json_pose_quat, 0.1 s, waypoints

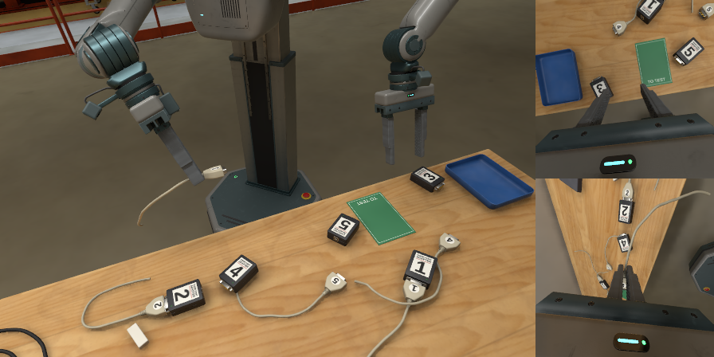R 679 264 223, 7 50 -86, -67 -62 -41, 8. L 311 613 105, 25 22 -94, 68 -73 1, 72. Camera 1059 636 645, -66 -37 -65, -43 90 -7
{"right": {"position": [0.679, 0.264, 0.223], "rotation": [0.255, -0.897, 0.355, 0.060], "gripper": 0.008}, "left": {"position": [0.311, 0.613, 0.105], "rotation": [0.058, -0.916, -0.363, -0.160], "gripper": 0.072}}

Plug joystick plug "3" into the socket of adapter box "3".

{"right": {"rotation": [0.255, -0.897, 0.355, 0.059], "gripper": 0.000}, "left": {"position": [0.273, 0.648, 0.089], "rotation": [0.078, -0.876, -0.452, -0.151]}}
